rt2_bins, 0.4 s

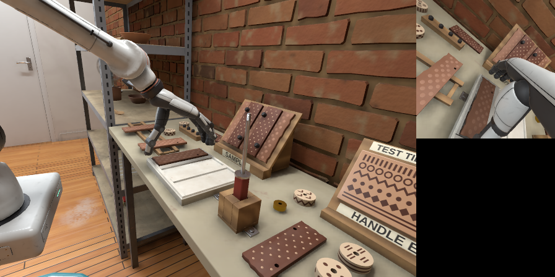R 548 33 53, 4 -6 -100, 99 17 3, 136, tips 21 -32 165, 30 166 166, 5 165 168, -18 166 162, -39 160 136. Base. Camera 362 -615 324, 38 86 -34, 92 -39 5

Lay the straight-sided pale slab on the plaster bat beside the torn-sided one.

0 114 198 132 129 129 130 0 128 128 128 128 128 128 128 128 128 128 128 128 128 128 128 128 128 128
